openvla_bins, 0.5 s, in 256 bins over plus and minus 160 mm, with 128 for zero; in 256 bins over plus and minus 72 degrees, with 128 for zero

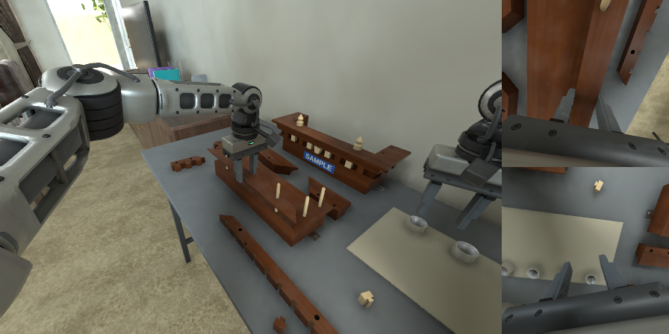R 349 87 390, 0 84 55, -83 -31 46, 48. L -13 21 592, 0 84 54, -81 32 -50, 35. Base. Head 24 33. Camera 1247, 0 -84 -54

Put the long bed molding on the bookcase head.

128 128 128 128 128 128 111 128 136 134 128 128 128 0 128 128 128 128 128
